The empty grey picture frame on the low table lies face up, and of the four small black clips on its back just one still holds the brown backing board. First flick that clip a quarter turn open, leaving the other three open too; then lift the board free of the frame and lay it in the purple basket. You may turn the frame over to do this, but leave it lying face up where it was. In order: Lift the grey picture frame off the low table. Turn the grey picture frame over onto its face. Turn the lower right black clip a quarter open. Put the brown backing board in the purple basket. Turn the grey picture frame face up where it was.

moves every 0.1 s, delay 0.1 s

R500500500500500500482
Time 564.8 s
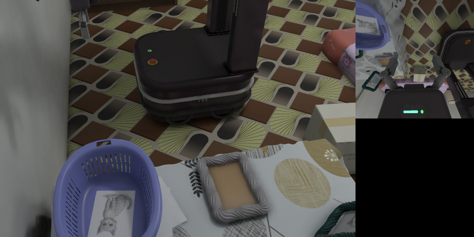C544 R443606440500600500480500598070e453558463

R505500493498503500500
R513500482494509500500
R522499471490515499500
R529498462486519498500
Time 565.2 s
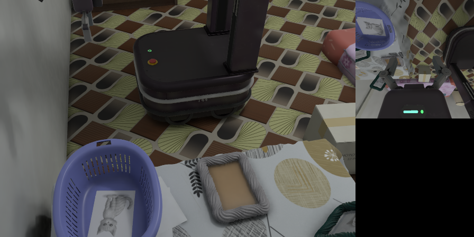C544 R447606435500600494489506599070e455558461

R535496458484522496500
R538494458484523493500
R539492460484522491500
R540491461485522490500
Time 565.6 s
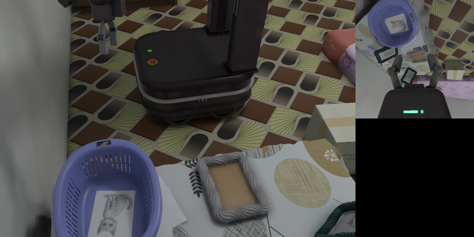C544 R463605417502596472523527593052e467558455

R541489462485522487500
R542488464485521485500
R543486466486521484500
R545485468487520483500
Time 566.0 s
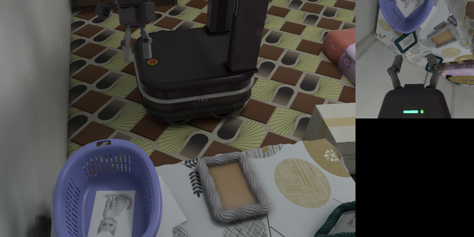C544 R481600400507587450558537573052e481558450

R545484470487519481500
R545482471487519478500
R547482473488518476500
R548481475489517476500
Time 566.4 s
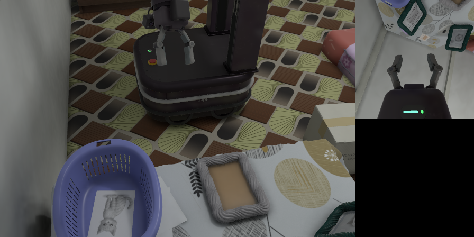C544 R502593387513573433585526545052e495557445

R542482480490515478500
R533485486492511481500
R520490492495507487500
R508495496
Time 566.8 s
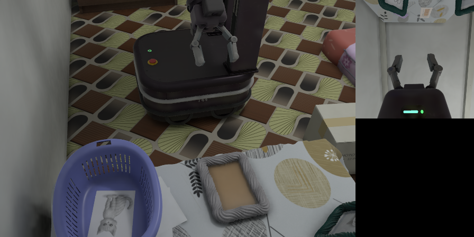C544 R518586379518559421597502524052e509558442

hold
hold
hold
R500501501
R500503501
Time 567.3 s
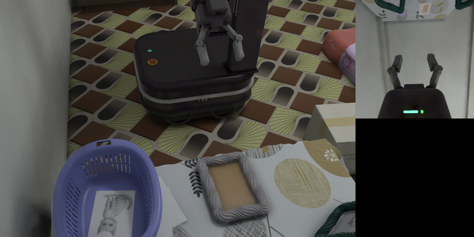C544 R519586379519558420597500523052e510557442

R500507500e500507500
R500511499e500511500
R500514500e500515500
R499517500e500517500
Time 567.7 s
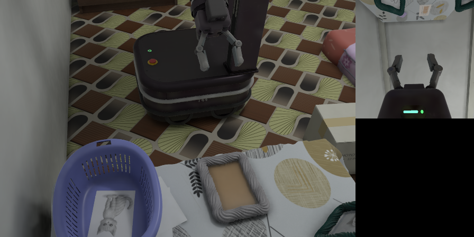C544 R519589379519558420597500523052e510560442

R499520500e500519500
R500523500e500521499
R500526500e501521499
R500528500e500522498
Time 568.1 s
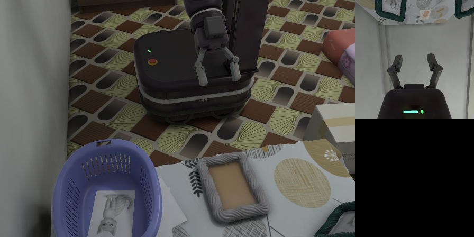C544 R519599379519558421597500523052e510569442

R500526500e500521499
R500525500e500521500
R500524500e500521500
R500525500e500521500
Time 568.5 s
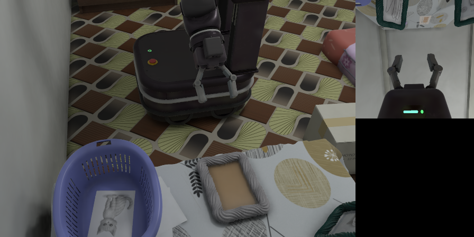C544 R519609379519559421597500523052e510579442

R500525500e500521500
R500525500e500521500
R500525500e500521500
R499525500e500521500
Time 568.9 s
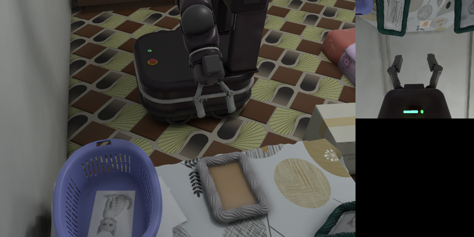C544 R519619379519559421597500523052e510589442

R499525500e500521500
R500525500e500521500
R500525500e500521500
R500526500e500521500
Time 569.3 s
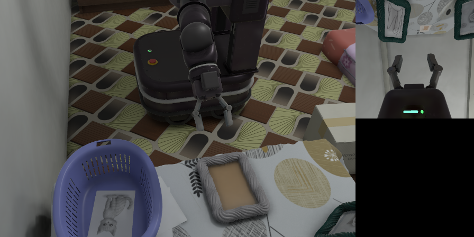C544 R519629379519559421597500523052e510599442

R500524500e500521500
R500524500e500521500
R500525500e500521500
R500525500e500521500
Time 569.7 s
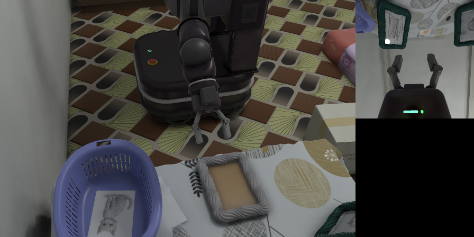C544 R519639379519559421597500523052e510609442

R500525500e500521500
R500524500e500521500
R500526500e500521500
R500525501e500521500
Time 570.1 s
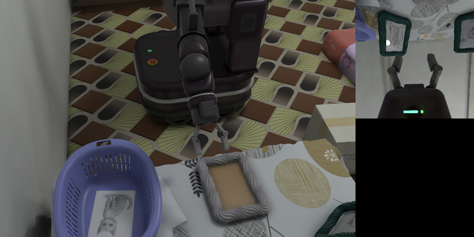C544 R519649379519559421597500523052e510619442

R500525500e500521500
R500525500e500521500
R499525500e500521500
R499525500e500521500
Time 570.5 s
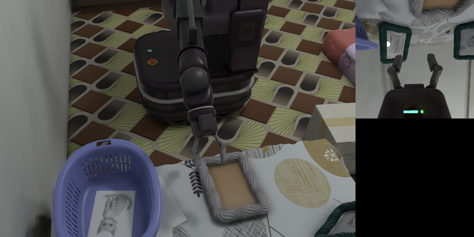C544 R519659379519559422597500523052e510629442

R500525500e500521500
R500525500e500521500
R500524500e500521500
R500523500e500521500
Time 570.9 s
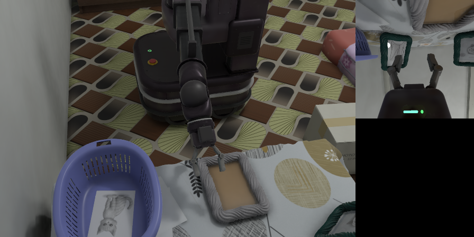C544 R519669379519559421597500523052e510639442

R500520500e500521501
R500517500e500519502
R500512500e500513501
R500507500e500508500
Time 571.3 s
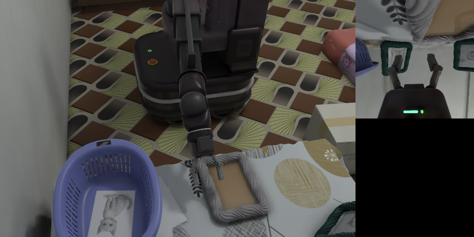C544 R519677379519558420597500523052e510649442

R500504500e500504500
hold
hold
hold
R504509506507500501500
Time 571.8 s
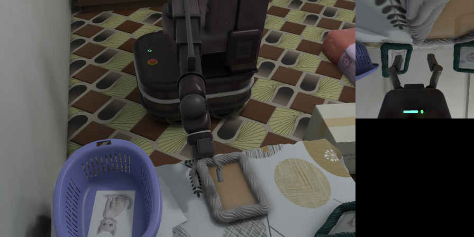C544 R519679379519558420597500523052e510651442

R507518511513501503500
R505518508514501504500
R501515504512500503500
R500511501509500502500
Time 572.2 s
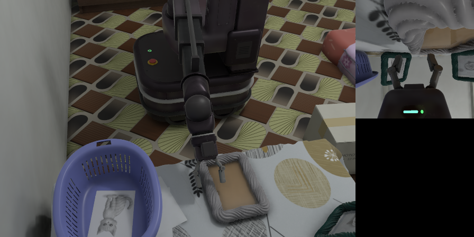C544 R521685382516569430597500522052e513651441

R500507500506500501500
R500504500503500501500
hold
hold
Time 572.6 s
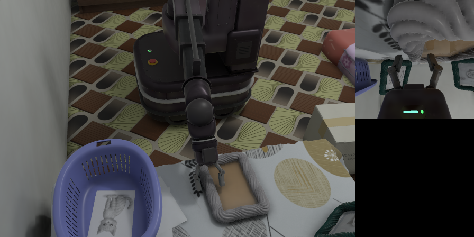C544 R521688382514576437597500522052e514651438

R500500500500500500460
R500500500500500500460
R500500500500500500460
R500500500500500500460
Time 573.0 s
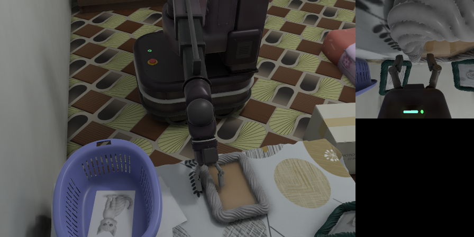C544 R521688382514576437597500522045e514651438

R499501500500500500465
hold
hold
hold
R501495499495500499500
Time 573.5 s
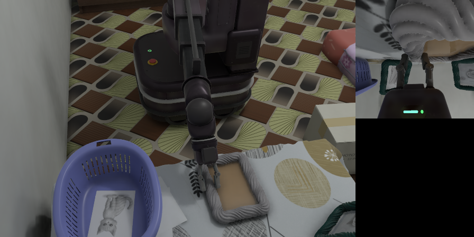C544 R521688382514576437597500522027e514651438

R501488499489500497500
R500482502486499497500
R498482506487498497500
R497483511488497497500
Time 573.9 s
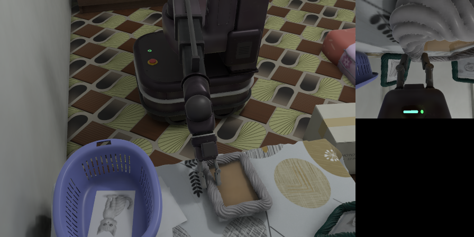C544 R521683382517567427597500523027e513651442

R497486515491497497500
R497492515495497498500
R497498514499497500500
R497505513504497501500
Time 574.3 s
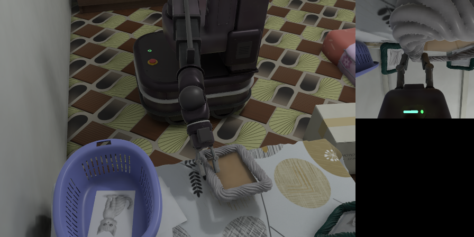C544 R520678388522556420596500527027e509651452

R498511512508498502500
R498515508511499503500
R499515504512499503500
R499513501511500503500
